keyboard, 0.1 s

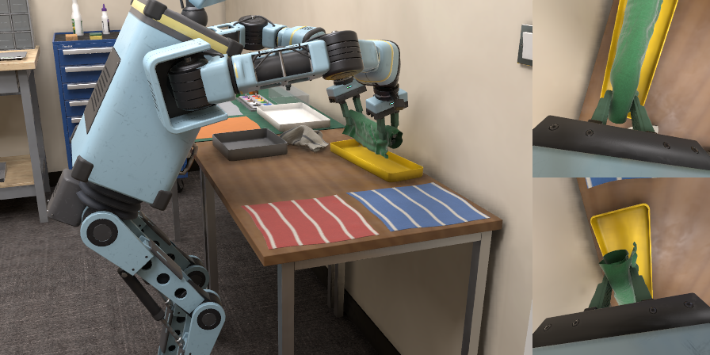R 345 483 1717, 14 96 25, -88 23 -41, 32. L 270 482 1875, 30 95 -5, -88 25 -41, 32. Base. Camera 1381, 0 34 94, 100 1 0

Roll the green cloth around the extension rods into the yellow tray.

R> d6 f2 w3 x3 L> d6 f2 w3 x3
